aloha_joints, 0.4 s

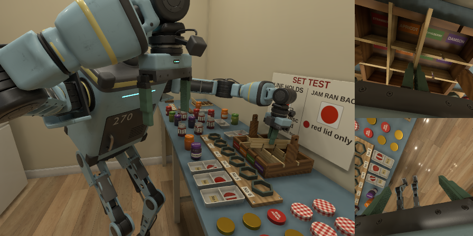R joints 135 36 -73 95 -74 115 -116, 488 -193 342, 0 0 -100, 0 -100 0, 110. L joints 108 45 -75 65 87 -96 68, 602 371 89, -10 -11 -99, 75 -66 0, 5. Torso joints 375. Base. Camera 745 -485 460, -59 74 -32, 78 62 -1
[1.883, 0.783, -1.304, 1.141, 1.524, -1.682, 1.195, 0.04, 2.364, 0.636, -1.273, 1.651, -1.284, 2.003, -2.029, 1.00, 0.375, 0.000, 0.000, 0.000]

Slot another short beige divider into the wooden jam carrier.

[1.905, 0.824, -1.380, 1.272, 1.457, -1.603, 1.285, 0.00, 2.372, 0.632, -1.270, 1.643, -1.281, 2.009, -2.030, 1.00, 0.372, 0.000, 0.000, 0.000]
